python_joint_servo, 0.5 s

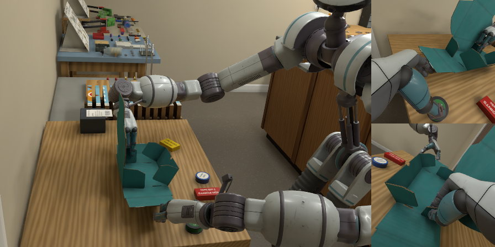R joints 67 27 -36 67 92 -82 -69, 781 -128 854, -7 24 -97, 4 97 24, 0, tips 21 49 152, 25 65 155, 9 56 78. L joints 45 58 -35 96 99 -47 6, 670 282 858, -20 -64 -74, -97 25 4, 96, tips 21 0 153, 30 -116 155, 6 -117 154. Torso joints 491. Base. Camera 949 1169 1610, -25 -87 -43, -97 24 9
right.servo_j([1.174, 0.471, -0.636, 1.172, 1.610, -1.433, -1.207])
right.gripper.move(0.000)
right.move_thumb(0.021, 0.049, 0.152)
right.move_index(0.025, 0.065, 0.155)
right.move_middle(0.009, 0.056, 0.078)
left.servo_j([0.783, 1.016, -0.607, 1.667, 1.727, -0.815, 0.111])
left.gripper.move(0.096)
left.move_thumb(0.021, 0.000, 0.153)
left.move_index(0.030, -0.116, 0.155)
left.move_middle(0.006, -0.117, 0.154)
torso.move(0.491)
base.move(0.000, 0.000, 0.000)

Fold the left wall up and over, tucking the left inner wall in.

right.servo_j([1.233, 0.451, -0.739, 1.189, 1.476, -1.464, -1.120])
right.move_thumb(0.025, 0.075, 0.141)
right.move_index(0.031, 0.036, 0.141)
left.servo_j([0.710, 1.036, -0.567, 1.751, 1.687, -0.661, 0.118])
